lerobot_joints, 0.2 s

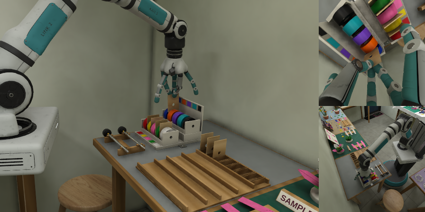R joints -32 31 83 5 60 -79, 585 348 155, 5 11 -99, -32 94 9, 1, tips 0 -8 147, 89 -29 145, 6 6 149, -6 7 147, -89 -29 145. Torso joints 593. Base. Camera 300 -808 448, 19 94 -28, 98 -18 4
{"j1.pos": -31.9, "j2.pos": 31.2, "j3.pos": 83.0, "j4.pos": 4.6, "j5.pos": 59.8, "j6.pos": -79.0, "grip.pos": 1, "thumb_x.pos": 0.0, "thumb_y.pos": -7.8, "thumb_z.pos": 146.8, "index_x.pos": 89.3, "index_y.pos": -28.9, "index_z.pos": 145.0, "middle_x.pos": 5.7, "middle_y.pos": 6.2, "middle_z.pos": 148.7, "ring_x.pos": -6.4, "ring_y.pos": 7.0, "ring_z.pos": 147.3, "little_x.pos": -89.1, "little_y.pos": -28.9, "little_z.pos": 145.0, "t1.pos": 593.3, "forward.pos": 0.0, "left.pos": 0.0, "turn_left.pos": 0.0}

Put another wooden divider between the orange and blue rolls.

{"j1.pos": -32.3, "j2.pos": 29.2, "j3.pos": 88.9, "j4.pos": 3.9, "j5.pos": 52.1, "j6.pos": -78.7, "grip.pos": 0, "thumb_x.pos": 0.0, "thumb_y.pos": 1.9, "thumb_z.pos": 141.7, "index_x.pos": 89.4, "index_y.pos": -29.1, "index_z.pos": 144.9, "middle_x.pos": -2.1, "middle_y.pos": -2.1, "middle_z.pos": 143.0, "ring_x.pos": 0.0, "ring_y.pos": 0.2, "ring_z.pos": 142.0, "little_x.pos": -89.0, "little_y.pos": -28.7, "little_z.pos": 145.1, "t1.pos": 593.3, "forward.pos": 0.0, "left.pos": 0.0, "turn_left.pos": 0.0}
